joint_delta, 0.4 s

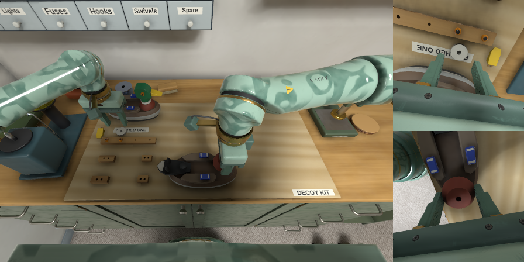R joints 93 27 -96 127 -129 103 -23, 326 -72 113, 0 0 -100, 100 1 0, 54. L joints 69 48 -68 97 110 -114 -97, 489 275 68, 0 1 -100, -1 100 1, 48. Torso joints 364. Base. Head 0 54. Camera 130 1 511, 59 0 -81, 0 -100 0

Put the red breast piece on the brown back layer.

R459497470488453475510490 L499500500499499501499500 B500500500 E501500
